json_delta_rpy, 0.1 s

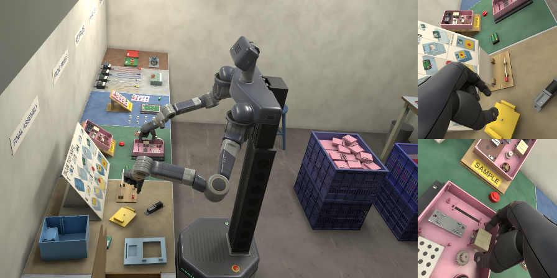R 481 -279 43, 1 -2 -100, 100 -7 1, 26, tips 15 18 124, 15 75 125, 6 43 73, -10 40 64, -21 39 58. L 509 285 162, 1 0 -100, -35 94 0, 11, tips 15 -28 124, 15 -66 125, 7 -43 74, -10 -40 66, -21 -39 60. Base. Camera 459 1558 1255, -16 -83 -53, -99 10 13

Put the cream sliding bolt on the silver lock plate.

{"right": {"position": {"x": -9.3, "y": 0.6, "z": 9.0}, "rotation": {"roll": -4.0, "pitch": 0.8, "yaw": -5.2}}}
